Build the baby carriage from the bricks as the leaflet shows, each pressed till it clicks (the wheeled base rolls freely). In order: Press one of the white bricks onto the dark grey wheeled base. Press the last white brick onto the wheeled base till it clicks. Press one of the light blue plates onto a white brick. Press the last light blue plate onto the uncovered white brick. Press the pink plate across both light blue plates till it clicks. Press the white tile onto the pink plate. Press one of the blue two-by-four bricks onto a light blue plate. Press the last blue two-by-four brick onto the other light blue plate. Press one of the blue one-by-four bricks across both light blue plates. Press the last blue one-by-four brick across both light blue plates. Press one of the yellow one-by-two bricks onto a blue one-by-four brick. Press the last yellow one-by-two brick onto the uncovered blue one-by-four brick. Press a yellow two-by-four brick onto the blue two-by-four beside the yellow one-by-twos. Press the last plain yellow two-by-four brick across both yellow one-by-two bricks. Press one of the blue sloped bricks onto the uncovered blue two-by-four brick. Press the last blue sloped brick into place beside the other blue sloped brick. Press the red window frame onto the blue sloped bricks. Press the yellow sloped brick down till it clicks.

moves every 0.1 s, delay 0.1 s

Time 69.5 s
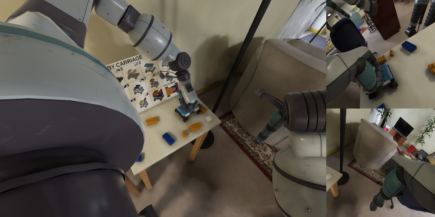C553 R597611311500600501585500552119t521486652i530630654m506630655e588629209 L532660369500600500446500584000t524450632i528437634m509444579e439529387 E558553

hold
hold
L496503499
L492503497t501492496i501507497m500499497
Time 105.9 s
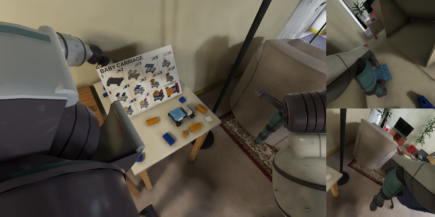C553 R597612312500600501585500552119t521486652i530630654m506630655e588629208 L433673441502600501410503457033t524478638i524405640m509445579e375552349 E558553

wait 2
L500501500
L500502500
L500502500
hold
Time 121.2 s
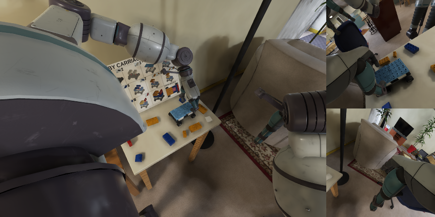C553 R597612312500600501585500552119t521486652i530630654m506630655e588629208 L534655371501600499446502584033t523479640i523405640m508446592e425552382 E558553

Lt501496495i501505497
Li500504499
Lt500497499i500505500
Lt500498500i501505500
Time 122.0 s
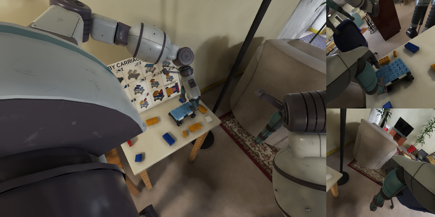C553 R597612312500600501585500552119t521486652i530630654m506630655e588629208 L534655371500600500446500584018t524471633i526417635m508446592e425552382 E558553

Lt500497500i500505500
Lt500497500i501505500
Lt500496500i501505500
Lt500496500i501505500
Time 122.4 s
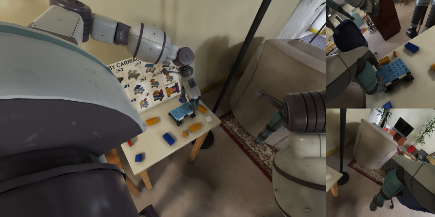C553 R597612312500600501585500552119t521486652i530630654m506630655e588629208 L534655371500600500446500584011t524466633i526423635m508446592e425552382 E558553

Lt500496500i500505500
Lt500496500i500505500
Lt500496500i501505500
Lt500496500i501505500
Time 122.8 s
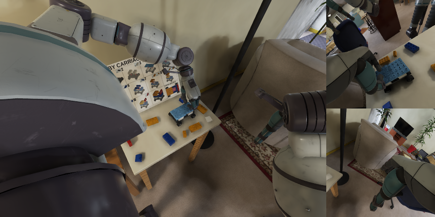C553 R597612312500600501585500552119t521486652i530630654m506630655e588629208 L534655371500600500446500584003t524461633i527430635m508446592e425552382 E558553

Lt500495500i501505500
Lt500495500i500503500
Lt500495500
L501501500t500495500
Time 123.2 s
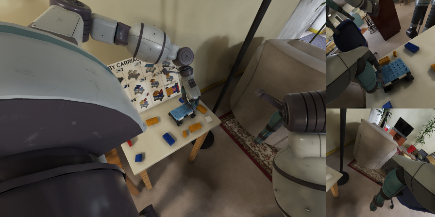C553 R597612312500600501585500552119t521486652i530630654m506630655e588629208 L534655371500600500446500584000t524456633i528435636m508446592e425552382 E558553

L503502501t500495500
L503504502500500501500t500495500
L502508501t500499499i500502499
L500509500t500499498m500500497
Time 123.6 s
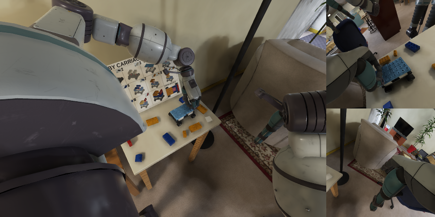C553 R597612312500600501585500552119t521486652i530630654m506630655e588629208 L535656372499600500446500584000t524451634i528434636m508446592e426553382 E558553

L499507500t500499498m500500496
L500505500m500500496
L500505500i500502499m500500497
L500506500m500500497
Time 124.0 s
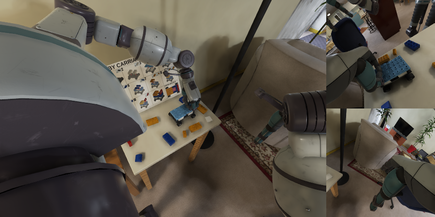C553 R597612312500600501585500552119t521486652i530630654m506630655e589629208 L535659372499600500446500584000t524452633i528435635m509446588e427554382 E558553

L500508500
L500510500
L499513501
L499514501t501496499i501503500
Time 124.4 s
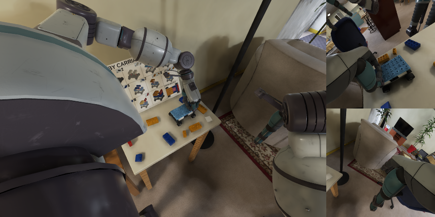C553 R597612312500600501585500552119t521486652i530630654m506630655e589629209 L536661372500600500446500584000t524452632i528436634m509446586e428555383 E558553

L498516501t501491497i501507497m500500499
L498516501t502486494i502511495m500499497
Lm500500496
L497516502m500500496
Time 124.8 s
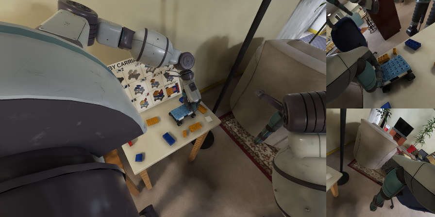C553 R597612312500600501585500552119t521486652i530630654m506630655e589629209 L536661372500600499446500584000t524452631i528437632m509445584e429556383 E558553

Lt502487495m500500497
Lm500499497
hold
hold
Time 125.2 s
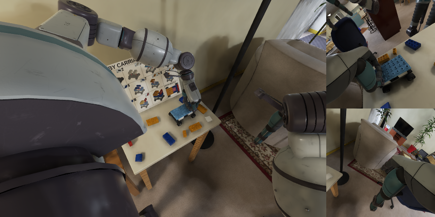C553 R597612312500600501585500552119t521486652i530630654m506630655e589629209 L536661372500600499446501584000t524451631i529437632m509445580e429556383 E558553

L497518502
hold
hold
hold
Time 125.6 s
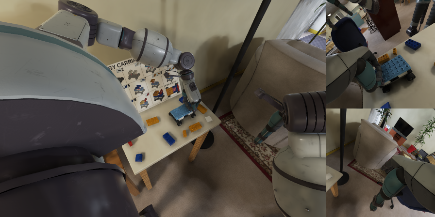C553 R597612312500600501585499552119t521486652i530630654m506630655e589629209 L536661372500600499446501584000t524451631i529437632m509445579e429556384 E558553

hold
hold
hold
L497514502
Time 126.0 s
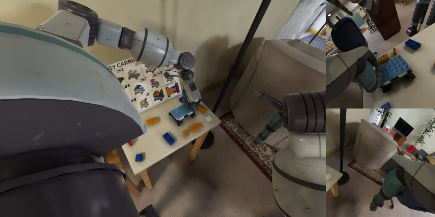C553 R597612312500600501585499552119t521486652i530630654m506630655e589629209 L536661372500600499446501584000t524451631i529437632m509445579e429556384 E558553

L497510502
L498506502
L498503502
L498503501
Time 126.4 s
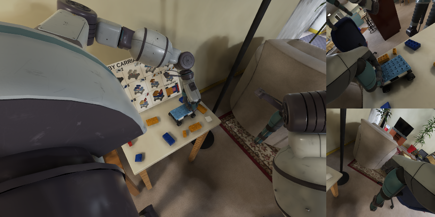C553 R597612312500600501585500552119t521486652i530630654m506630655e588629209 L536661372499600499446500584000t524450632i528436633m509445579e428555383 E558553

L498503501
hold
hold
hold
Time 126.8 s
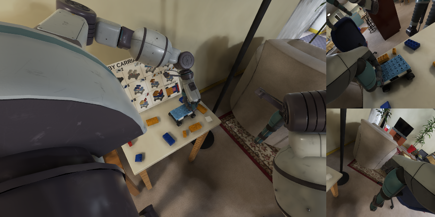C553 R597612312500600501585499552119t521486652i530630654m506630655e589629209 L535661372499600500446500584000t524450632i528436634m509445579e428555383 E558553

L499495500
L500486502t501497499i500501499m500500503
L505476512500498499500t500512503i498483503m500501508e498488501
L509472523500496499500t499524504i496472505m500500510e499489501
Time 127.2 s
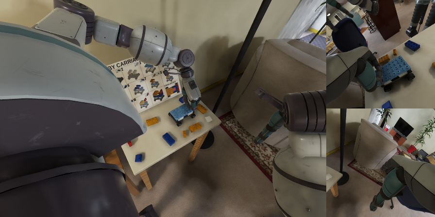C553 R597612312500600501585500552119t521486652i530630654m506630655e588629208 L536657372500600500446500584000t524451633i528435634m509445581e427554382 E558553

L513473535501492499500t499525505
L515478541501489499500t500516502i498484501m500500507
L517480547501487498500t500508500i499493500
L516482549501487498500
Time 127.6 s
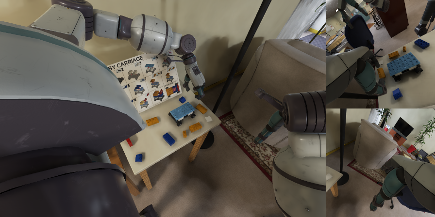C553 R597612312500600501585500552119t521486652i530630654m506630655e589629208 L542646388501600501436500577029t524476637i524407638m509445592e427551383 E558553

L514484549502487498500
L512485549502487498500
L510486550503487498500
L506487551503486498500e506498502
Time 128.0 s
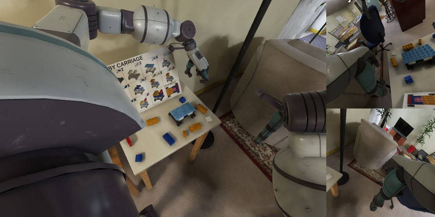C553 R597612312500600501585499552119t521486652i530630654m506630655e589629208 L547639409504600503423501563033t524479637i524405639m509446593e430551384 E558553

L502488552503486498500e507496503
L498489552503486498500e505496502
L493491552503487498500
L488492551503487499500
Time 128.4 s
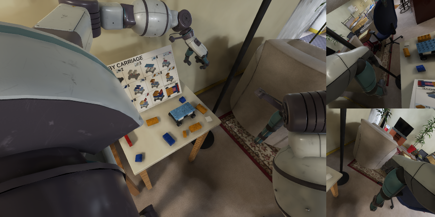C553 R597612312500600501585500552119t521486652i530630654m506630655e588629208 L548634430505600507412501547033t523479637i524405639m509446593e433551385 E558553

L481495549503486499500
L476496547503486499500
L469498544503487499500
L465501540503487499500
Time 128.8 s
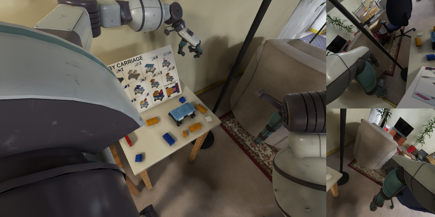C553 R597612312500600501585500552119t521486652i530630654m506630655e588629208 L540631451505599511404502529033t523479637i524405639m509446593e433550384 E558553

L461504536503486499500e483493496
L458506533503486499500e482492496
L457509530503487500500
L455512527503487500500
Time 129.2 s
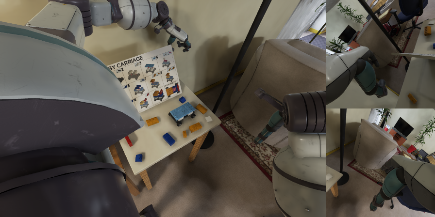C553 R597612312500600501585500552119t521486652i530630654m506630655e588629208 L523633466504599515400502510033t523479637i524405639m509446593e427548383 E558553

L455516523503487500500
L454519522503486500500
L456523519503486500500
L458527517503487500500
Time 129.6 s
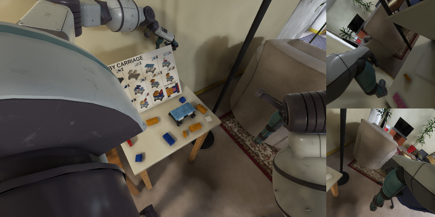C553 R597612312500600501585500552119t521486652i530630654m506630655e588629208 L504640476500598519401502490033t523479637i524405639m509446593e420547381 E558553

L462534514503487500500
L467540512503487501500
L476544508503489501500
L485543505502492500500
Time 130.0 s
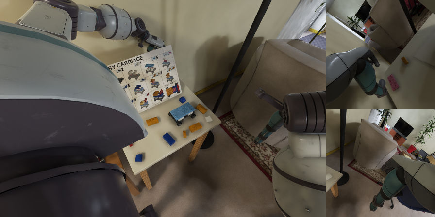C553 R597612312500600501585500552119t521486652i530630654m506630655e589629208 L489654482496597522404502472033t523479637i524405639m509446593e416549379 E558553

L492536502501495500500e510513502
L497526500
L500512500
L500505499501500501500
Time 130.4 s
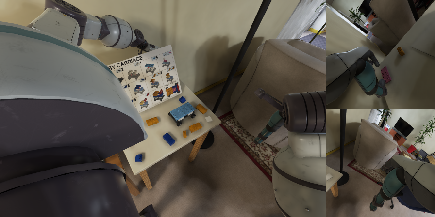C553 R597612312500600501585500552119t521486652i530630654m506630655e588629208 L485667483495597523406503466033t523479637i524405639m509446593e420554380 E558553

L500500500
hold
hold
L502502502
L504505503
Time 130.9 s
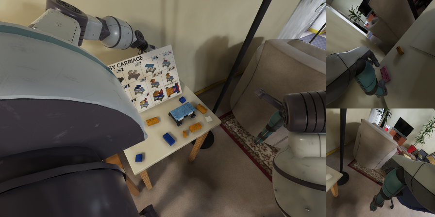C553 R597612312500600501585500552119t521486652i530630654m506630655e588629208 L485668483494597524406503466033t523479637i524405639m509446593e420555380 E558553

L504510502
L501513501
L500512500
L500508500
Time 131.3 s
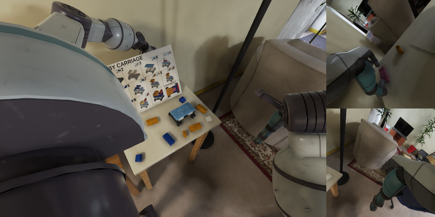C553 R597612312500600501585500552119t521486652i530630654m506630655e588629208 L486671484494597524406502466033t523479637i524405639m509446593e423558380 E558553

L500504500
hold
hold
Lt501500501
